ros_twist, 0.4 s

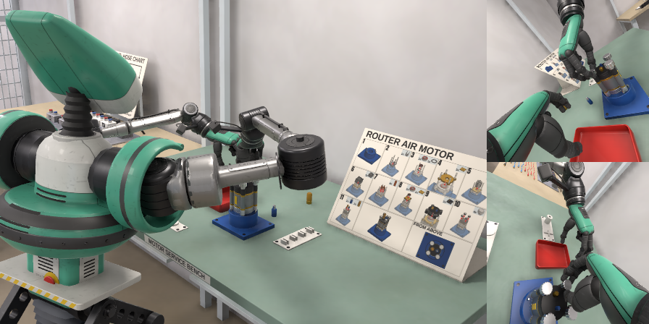R 521 -143 147, -1 0 -100, 81 58 -1, 11, tips 5 35 122, 25 58 124, 5 63 124, -10 41 57, -22 41 52. L 621 -51 121, 5 -34 -94, -12 93 -34, 68, tips 15 -5 125, 24 -88 125, 6 -88 125, -10 -40 66, -22 -39 60. Base. Camera -747 -883 722, 81 48 -34, 51 -86 1

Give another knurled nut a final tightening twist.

right_twist: {linear: {x: -0.001, y: 0.001, z: 0.014}, angular: {x: 0.00, y: 0.00, z: 0.00}}
right_gripper: {position: 0.018}
right_thumb: {thumb_x: 0.002, thumb_y: -0.020, thumb_z: 0.002}
right_index: {index_x: 0.001, index_y: 0.018, index_z: 0.002}
right_middle: {middle_x: 0.000, middle_y: 0.014, middle_z: 0.001}
right_ring: {ring_x: 0.001, ring_y: -0.002, ring_z: 0.004}
right_little: {little_x: 0.000, little_y: -0.001, little_z: 0.005}
left_twist: {linear: {x: 0.000, y: 0.000, z: 0.000}, angular: {x: 0.00, y: 0.00, z: 0.00}}
left_gripper: {position: 0.068}
left_thumb: {thumb_x: 0.000, thumb_y: 0.000, thumb_z: 0.000}
left_index: {index_x: 0.000, index_y: 0.000, index_z: 0.000}
left_middle: {middle_x: 0.000, middle_y: 0.000, middle_z: 0.000}
left_ring: {ring_x: 0.000, ring_y: 0.000, ring_z: 0.000}
left_little: {little_x: 0.000, little_y: 0.000, little_z: 0.000}
cmd_vel: {linear: {x: 0.000, y: 0.000}, angular: {z: 0.000}}
